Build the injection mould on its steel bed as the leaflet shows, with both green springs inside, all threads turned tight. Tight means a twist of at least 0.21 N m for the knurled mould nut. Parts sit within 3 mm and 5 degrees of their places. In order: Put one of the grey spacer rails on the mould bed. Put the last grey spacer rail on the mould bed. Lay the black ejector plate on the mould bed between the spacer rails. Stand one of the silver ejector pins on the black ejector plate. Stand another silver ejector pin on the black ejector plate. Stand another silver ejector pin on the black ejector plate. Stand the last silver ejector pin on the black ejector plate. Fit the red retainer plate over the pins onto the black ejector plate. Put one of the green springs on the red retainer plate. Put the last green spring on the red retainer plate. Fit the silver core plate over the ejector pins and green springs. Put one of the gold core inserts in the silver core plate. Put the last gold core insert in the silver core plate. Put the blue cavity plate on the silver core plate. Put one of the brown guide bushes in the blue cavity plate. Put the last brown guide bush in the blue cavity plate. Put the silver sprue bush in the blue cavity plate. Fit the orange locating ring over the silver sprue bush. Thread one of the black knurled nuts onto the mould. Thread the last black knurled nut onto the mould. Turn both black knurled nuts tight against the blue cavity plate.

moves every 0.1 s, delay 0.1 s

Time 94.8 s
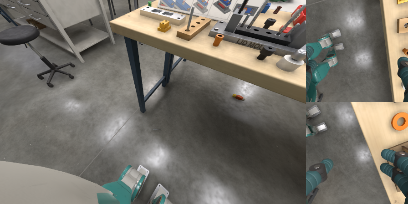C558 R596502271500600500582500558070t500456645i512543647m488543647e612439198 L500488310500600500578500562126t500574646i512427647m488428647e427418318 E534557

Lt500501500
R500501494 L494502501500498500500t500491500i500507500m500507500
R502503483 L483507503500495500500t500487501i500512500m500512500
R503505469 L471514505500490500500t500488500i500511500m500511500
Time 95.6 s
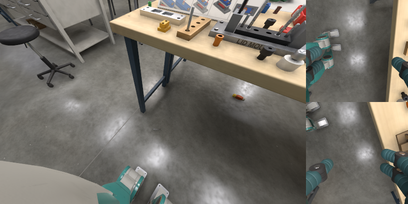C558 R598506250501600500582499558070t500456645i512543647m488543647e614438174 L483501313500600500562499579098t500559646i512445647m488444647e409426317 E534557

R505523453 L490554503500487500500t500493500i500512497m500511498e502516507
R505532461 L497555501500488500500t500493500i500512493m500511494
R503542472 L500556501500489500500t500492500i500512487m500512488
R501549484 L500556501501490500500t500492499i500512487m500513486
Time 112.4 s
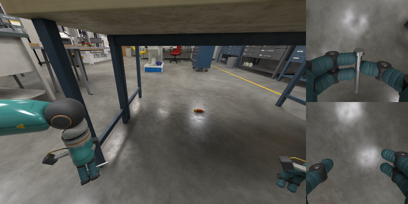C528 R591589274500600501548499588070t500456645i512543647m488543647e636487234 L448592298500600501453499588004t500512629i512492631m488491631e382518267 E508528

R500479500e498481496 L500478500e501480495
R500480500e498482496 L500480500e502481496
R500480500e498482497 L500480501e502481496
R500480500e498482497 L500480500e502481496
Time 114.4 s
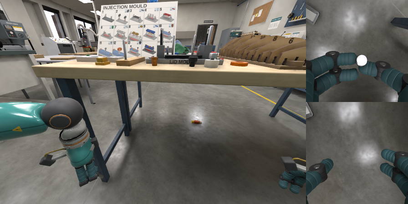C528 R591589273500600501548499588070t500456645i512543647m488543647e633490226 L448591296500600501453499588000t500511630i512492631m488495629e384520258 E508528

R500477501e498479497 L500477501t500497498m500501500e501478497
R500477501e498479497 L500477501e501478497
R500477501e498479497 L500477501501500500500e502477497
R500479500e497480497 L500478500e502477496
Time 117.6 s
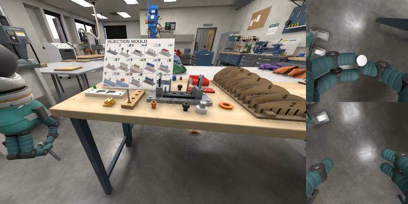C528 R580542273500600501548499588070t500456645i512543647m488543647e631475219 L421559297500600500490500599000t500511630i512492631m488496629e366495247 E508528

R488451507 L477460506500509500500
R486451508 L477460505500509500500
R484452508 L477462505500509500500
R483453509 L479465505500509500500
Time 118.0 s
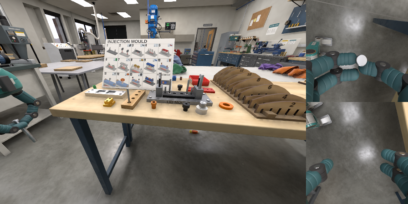C528 R574521276500600501548499588070t500456645i512543647m488543647e629469226 L411542299500600501504499600000t500511630i512492631m488496629e361480243 E508528

R482453510 L482470504500508500500
R482454509e487482525 L487476503500506500500
R483458508e487474520 L490483502500504500500
R486467507e489477515 L495491501
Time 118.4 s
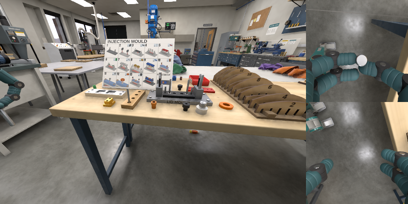C528 R566501280500600500548499588070t500456645i512543647m488543647e624461236 L405531301500600501514499599000t500511630i512492631m488496629e359472241 E508528

R490475505e491481510
R495489503e496490504
hold
R500500500
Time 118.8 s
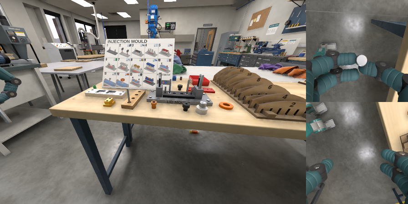C528 R564495282501600500548499588070t500456645i512543647m488543647e621456239 L404531301500600501514499599000t500511630i512492631m488496629e359472241 E508528

L500500500
B501500500
B507499500
B520498500
B534497500
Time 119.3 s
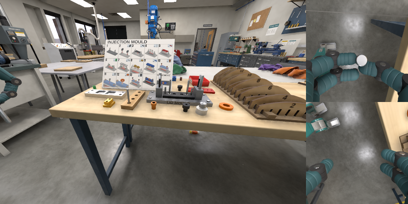C528 R564495282501600501548499588070t500456645i512543647m488543647e622456240 L404530301500600501514499599000t500511630i512492631m488496629e360472242 E508528

L501501505 B546496501
B555494501
B560494501
B560494500
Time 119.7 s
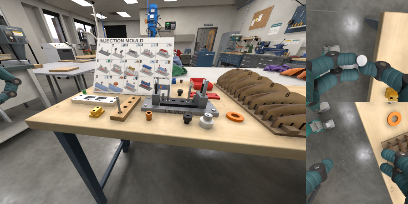C528 R564495282500600500548499588070t500456645i512543647m488543647e621456238 L404530301500600501514499599000t500511630i512492631m488496629e359472241 E508528

B558494501
B552495501
B544496501
B533497500
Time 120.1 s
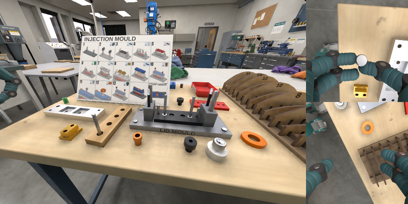C528 R564495282500600500548500588070t500456645i512543647m488543647e621456238 L404530301500600500514500599000t500511630i512492631m488496629e359471240 E508528

B519498500
hold
hold
hold
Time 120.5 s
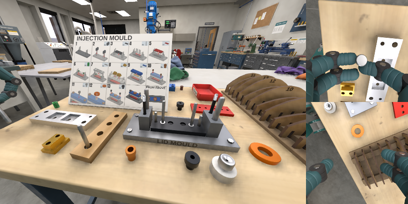C528 R564495282500600500548500588070t500456645i512543647m488543647e621456239 L404530301500600501514499599000t500511630i512492631m488496629e359472241 E508528

hold
hold
hold
R500499499
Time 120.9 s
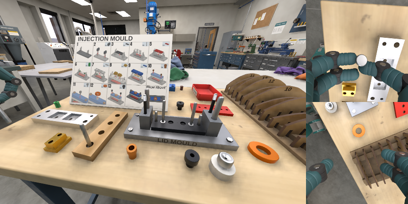C528 R564495282500600500548500588070t500456645i512543647m488543647e621456238 L404530301500600501514499599000t500511630i512492631m488496629e359472241 E508528

hold
hold
hold
L506508496
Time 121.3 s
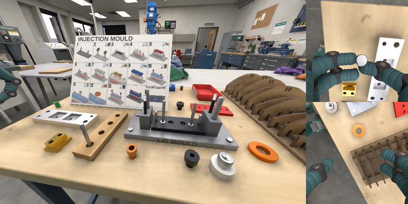C528 R564495282500600500548499588070t500456645i512543647m488543647e621456238 L404530301500600501514499599000t500511630i512492631m488496629e359472241 E508528

L512517492
L515522491
L514521492
L508518495499500500500
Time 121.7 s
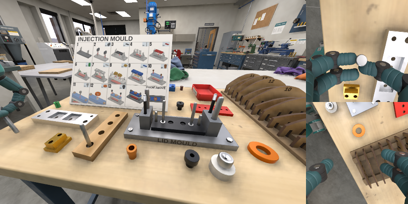C528 R564495282500600500548499588070t500456645i512543647m488543647e621456238 L410539297500600501514499599000t500511630i512492631m488496629e360477242 E508528

L502515498
L496511500
L493509500
L492507501
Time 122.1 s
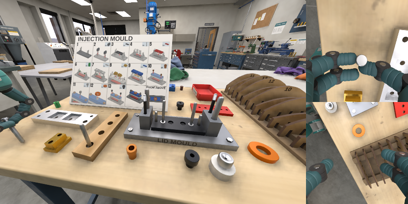C528 R564495282500600500548499588070t500456645i512543647m488543647e621456238 L409544297500600500514500599000t500511630i512492631m488496629e360479241 E508528

L492508501
L493508501
L493509501
L494509501
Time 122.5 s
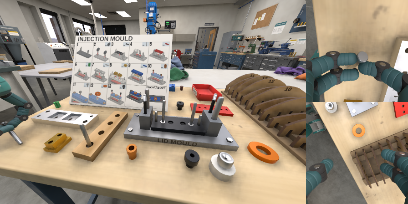C528 R564495282500600500548499588070t500456645i512543647m488543647e621456238 L406547297500600500514500599000t500510629i512492630m488496629e359479240 E508528

L495510501
L496510500t500497498i500504499
L497509500
L498506500
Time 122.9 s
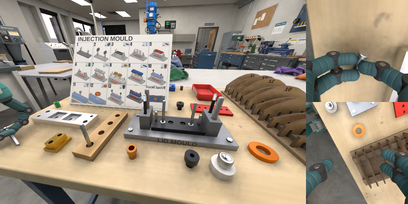C528 R564495282500600500548499588070t500456645i512543647m488543647e621456238 L404551298500600500514500599000t500510630i512493631m488497627e359481239 E508528

Lm500499502
hold
hold
L500501500t500498499i500502499m500499502
L500502500t500500499i500501500m500501500
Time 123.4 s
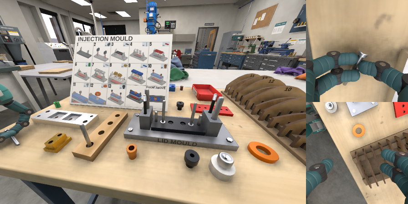C528 R564495282500600500548499588070t500456645i512543647m488543647e621456238 L404552298500600500514500599000t500510630i512493631m488497627e359481239 E508528

Lt500502500i500498500m500498500
Lt500503500i500497500m500496500
Lt500504500i500495500m500495501
L500498500t500508500i500491500m500490502
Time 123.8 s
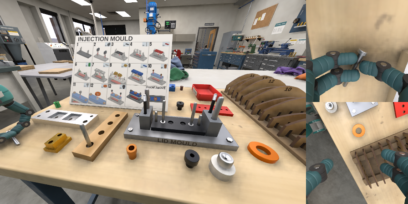C528 R564495282500600500548499588070t500456645i512543647m488543647e621456238 L404553298500600500514500599002t500513630i512491632m488495627e359481239 E508528

Li500491499m500489502
Lm500490502
hold
hold
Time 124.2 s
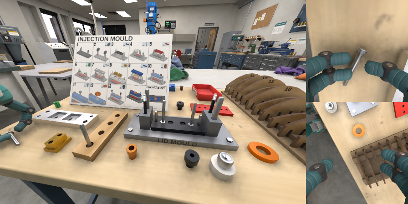C528 R564495282500600500548499588070t500456645i512543647m488543647e621456238 L404552298500600500514500599019t500520630i512482631m488484629e359481239 E508528

L500500500500504500500m500498501
L500500500500509500500
L500499500500514500500
L500499500500516500500
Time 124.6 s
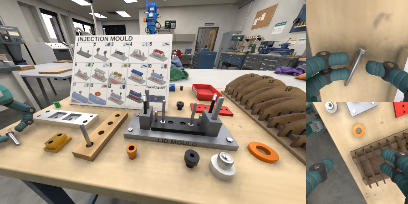C528 R564495282500600500548499588070t500456645i512543647m488543647e621456238 L404552298500600500523500597021t500520630i512482631m488482630e359481239 E508528

L500499500500517500500
L500499500500516500500
L500502500500511500500
L500505500500507500500
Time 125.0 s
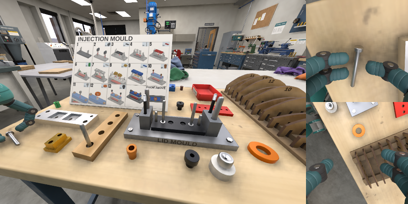C528 R564495282500600500548499588070t500456645i512543647m488543647e621456238 L404552298500600500545500589021t500520630i512482631m488482630e359480239 E508528

L500508500
L500509499500501500500
L500506499
L500502500
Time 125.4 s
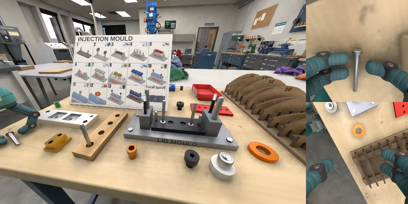C528 R564495282500600500548499588070t500456645i512543647m488543647e621456238 L404555298500600500549500587021t500520629i512482631m488482630e359482239 E508528

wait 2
Lt500495500i500505500m500505500
hold
Lt500495500
Lt500497500i500505500m500505500
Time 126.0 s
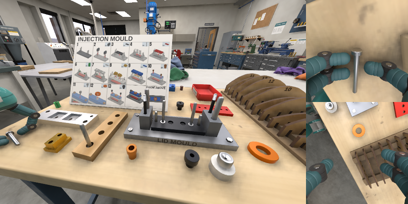C528 R564495282500600500548499588070t500456645i512543647m488543647e621456239 L404555298500600500549500587014t500516629i512485630m488485630e359482239 E508528

Lt500498500i500505500
Lt500497500m500504500
Li500504501m500504501
Lt500497501i500504501m500504501
